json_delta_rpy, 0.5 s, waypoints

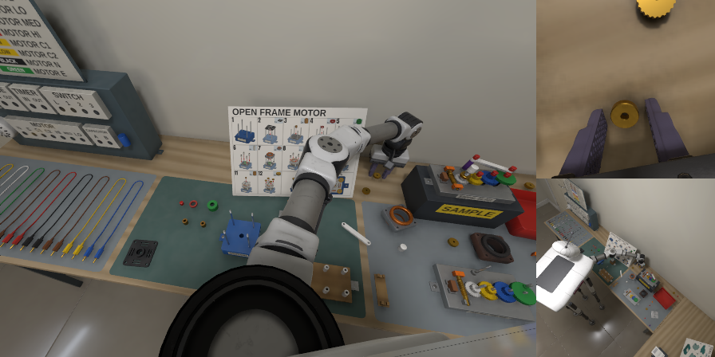R 705 -496 14, -1 0 -100, 39 92 -1, 38. Base. Head -9 52. Camera 244 -11 665, 61 -9 -79, -15 -99 0

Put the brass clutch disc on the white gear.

{"arm": {"position": {"x": 0.0, "y": -0.1, "z": 0.0}, "rotation": {"roll": 0.0, "pitch": 0.0, "yaw": 0.5}, "grip": 0.00}, "head": {"pan": -0.1, "tilt": 0.0}}
